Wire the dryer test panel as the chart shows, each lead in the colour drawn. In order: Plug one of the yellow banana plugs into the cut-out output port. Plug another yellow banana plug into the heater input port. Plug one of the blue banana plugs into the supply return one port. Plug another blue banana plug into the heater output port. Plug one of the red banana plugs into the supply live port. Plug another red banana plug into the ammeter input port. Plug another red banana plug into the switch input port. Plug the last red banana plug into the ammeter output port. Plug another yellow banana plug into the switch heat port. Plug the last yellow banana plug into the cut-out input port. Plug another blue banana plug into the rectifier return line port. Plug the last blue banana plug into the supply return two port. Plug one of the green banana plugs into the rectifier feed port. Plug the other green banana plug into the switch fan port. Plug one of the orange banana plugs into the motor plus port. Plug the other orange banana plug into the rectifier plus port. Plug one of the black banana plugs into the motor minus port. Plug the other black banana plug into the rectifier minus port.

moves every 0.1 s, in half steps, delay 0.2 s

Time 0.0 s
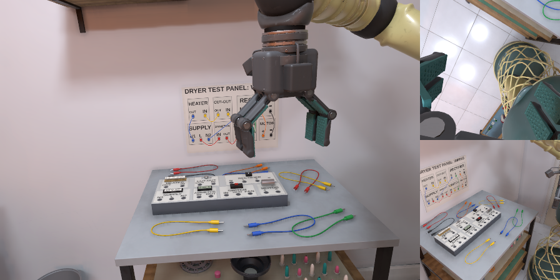C517 R526535352500600500597500524112e606480442

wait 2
R502500501 B500500502
R500500503 B500500503
R500500503500502500500 B500500505
R501500506 B500500507
R502500507 B500500508
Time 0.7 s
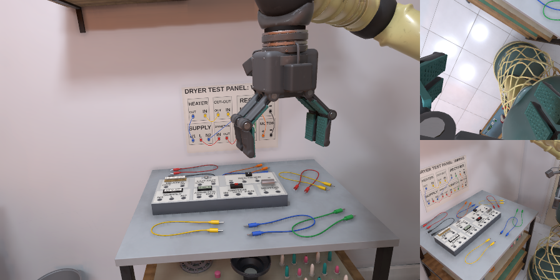C517 R526535352500600500597500524112e605480442

R502500510500502500500 B500500509
R503500513500504500500 B500500511
R503500513500504500500 B500500513
R504500514500504500500 B500500514
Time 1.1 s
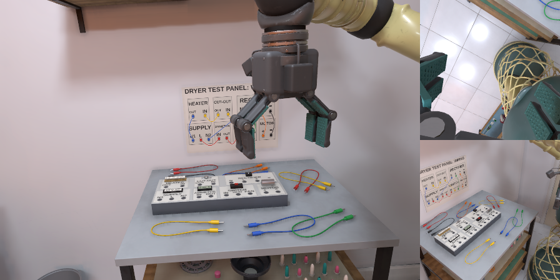C517 R525535351500600500597500525112e603480443

R505500517500504500500 B500500515
R504498521500506500500 B500500516
R504498524500506500500 B500500517
R505500525500506500500 B500500518
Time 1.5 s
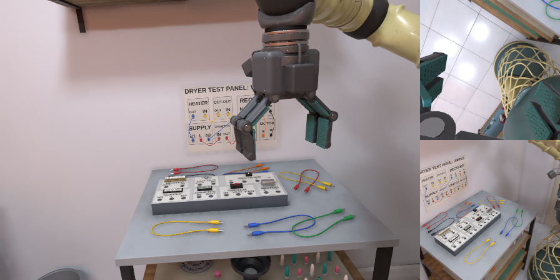C517 R525535350500600500597500526112e601480444

R505500525500506500500 B500500519
R505500525500508500500 B500500521
R507500526500508500500 B500500522
R507500529501508498500 B500500522
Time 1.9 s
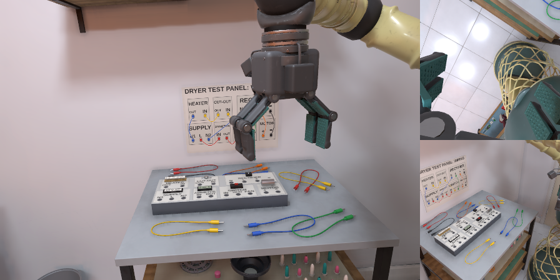C517 R525535349500600500596500526112e598480446

R508498532501508498500 B500500522
R506498533500508500500 B500500523
R506500533500510500500 B500500524
R506500533500510500500 B500500524
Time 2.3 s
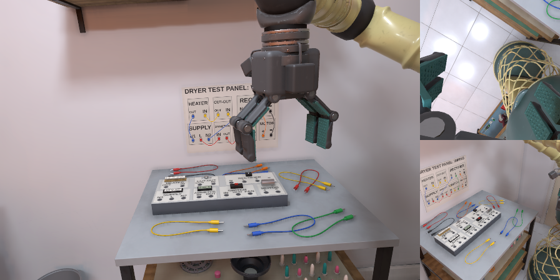C517 R525535349500600500596500527112e594480447

R508500535500508500500 B500500525
R508500535500510500500 B500500525
R508500538500510500500 B500500525
R507500536500510500500 B500500524
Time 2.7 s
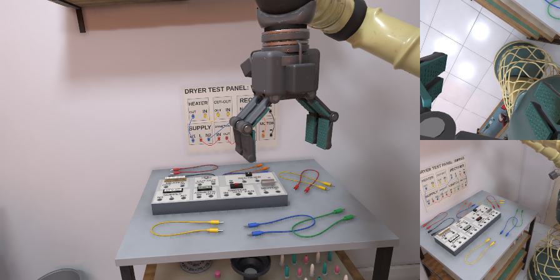C517 R525535348500600500596500527112e590480450

R508500538500510500500 B500500524
R509500536501510498500 B500500524
R507498536503510500500 B500500524
R506498533502508501500 B500500524
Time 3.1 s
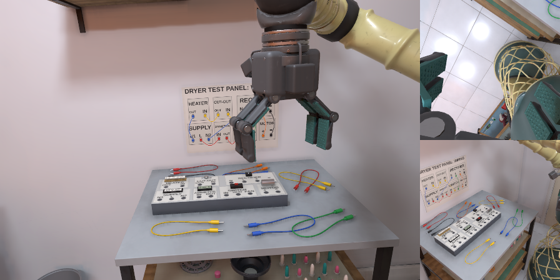C517 R525535348500600500596500527112e586480452

R508500535500508500500 B500500523
R508500535500510500500 B500500522
R507500536500510500500 B500500521
R508500532500508500500 B500500521
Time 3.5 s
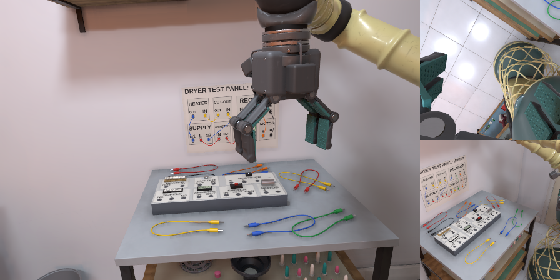C517 R525535349500600500596500527112e583480454

R508500532501508498500 B500500520
R506500531501508498500 B500500519
R506500528500508500500 B500500517
R506498528500508500500 B500500516
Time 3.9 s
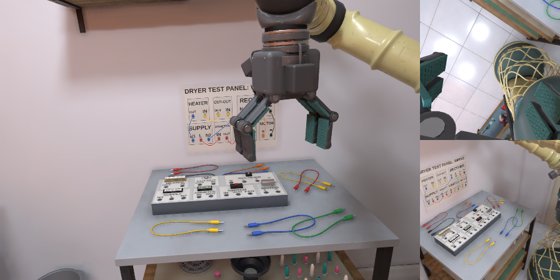C517 R525535349500600500596500527112e580480456

R507498526500508500500 B500500515
R505500525500506500500 B500500514
R505500522500506500500 B500500513
R505500519500506500500 B500500512
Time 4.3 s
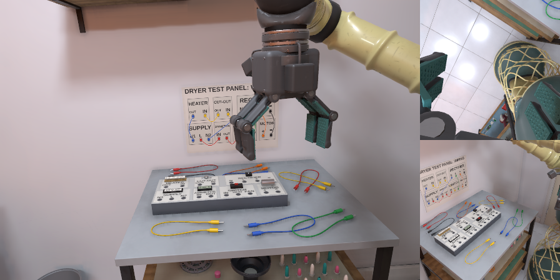C517 R525535350500600500597500526112e578480458

R503500518500504500500 B500500510
R505500517501504498500 B500500508
R503500515501504498500 B500500506
R503500513500504500500 B500500505
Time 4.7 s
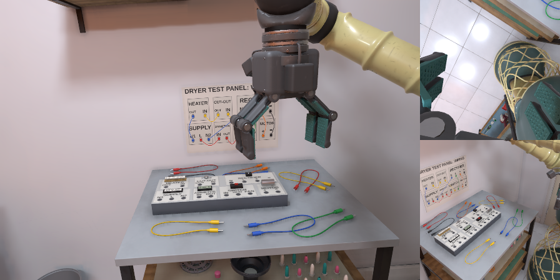C517 R525535351500600500597500525112e577480460

R502500510 B500500504
R501498508500502500500
R501500506
R502500504500502500500
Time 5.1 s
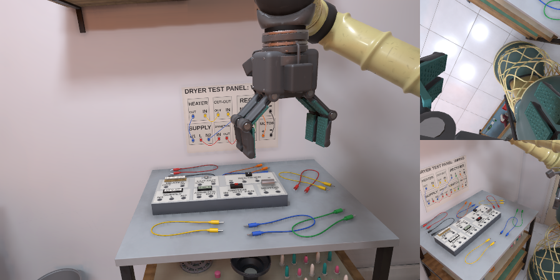C517 R525535352500600500597500524112e577481461

R502500504
hold
hold
hold
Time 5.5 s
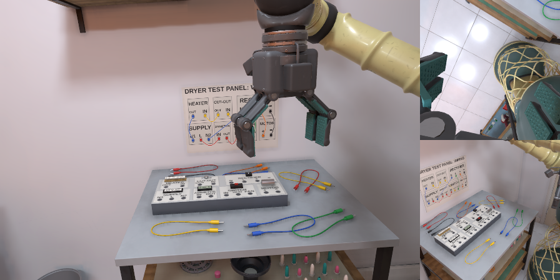C517 R526535353500600500597500523112e578481462

R495512516497494500496
R488528537494484498486
R478552562488474496500
R468568580484464495488
R465578590482460490500
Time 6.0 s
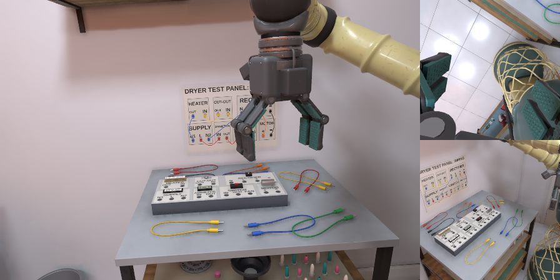C517 R524539358501600497595500531098e579490469

R463580593483458489488
R464582595485456490500
R466582596486456489488e519608544
R465582597487458487500
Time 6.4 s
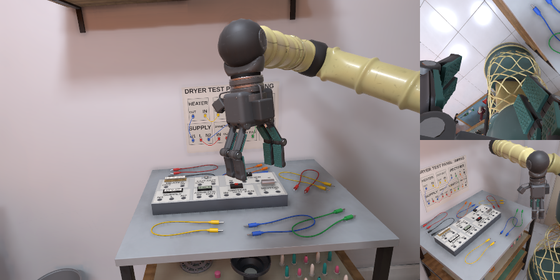C517 R516556378511598485581500559077e583515483

R461582595489458486488
R460582591490456484500e497538503
R460582591491456482488e488506493
R462582591493458484500e480478484
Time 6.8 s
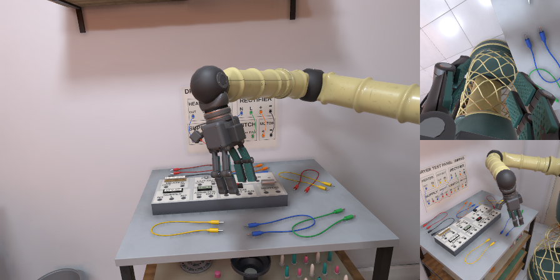C517 R509574399527594480558501582056e585532487

R462584591495458483490e469458472
R463578586495458483500e459454462
R464568579497462485497e455478461
R473552558502472488500e463504470
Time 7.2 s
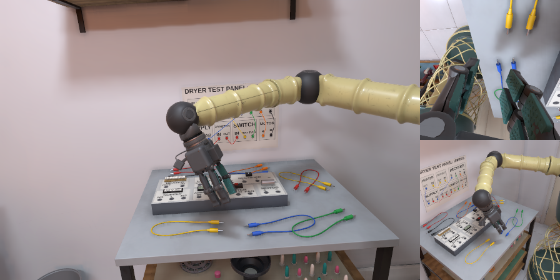C517 R501593419545588485529501596036e579526482

R483536537502480494500e477510481
R490518515e488504490
Re495500496
R498498499
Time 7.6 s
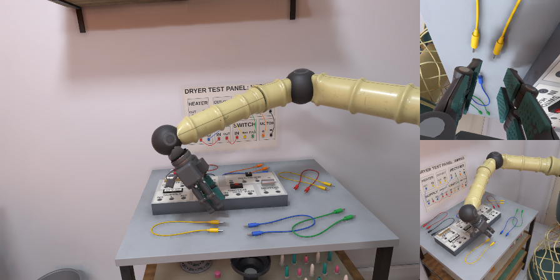C517 R496604430554584493511501599034e573529478

hold
hold
hold
hold
